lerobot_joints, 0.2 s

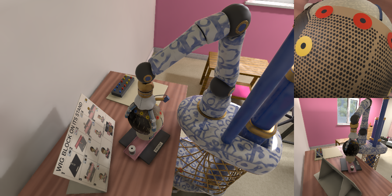R joints -69 13 -20 113 6 54 -49, 304 306 227, 0 0 -100, -9 100 0, 142, tips 0 -89 142, 68 43 146, -75 39 145. Torso joints 517. Base. Camera 51 697 823, 37 -59 -71, -84 -55 2
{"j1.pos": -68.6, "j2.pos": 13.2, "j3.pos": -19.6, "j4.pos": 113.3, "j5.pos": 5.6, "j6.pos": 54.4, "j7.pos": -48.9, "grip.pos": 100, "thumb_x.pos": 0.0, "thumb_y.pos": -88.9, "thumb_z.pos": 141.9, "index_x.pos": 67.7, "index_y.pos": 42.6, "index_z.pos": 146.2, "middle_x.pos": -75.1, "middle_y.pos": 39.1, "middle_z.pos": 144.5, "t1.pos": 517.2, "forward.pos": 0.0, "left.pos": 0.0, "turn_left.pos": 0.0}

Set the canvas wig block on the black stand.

{"j1.pos": -67.2, "j2.pos": 12.9, "j3.pos": -17.7, "j4.pos": 113.7, "j5.pos": 4.9, "j6.pos": 54.3, "j7.pos": -59.1, "grip.pos": 97, "thumb_x.pos": 0.0, "thumb_y.pos": -57.3, "thumb_z.pos": 150.2, "index_x.pos": 26.2, "index_y.pos": 8.9, "index_z.pos": 149.3, "middle_x.pos": -19.2, "middle_y.pos": 14.9, "middle_z.pos": 148.5, "t1.pos": 517.1, "forward.pos": -0.1, "left.pos": 0.1, "turn_left.pos": 0.0}
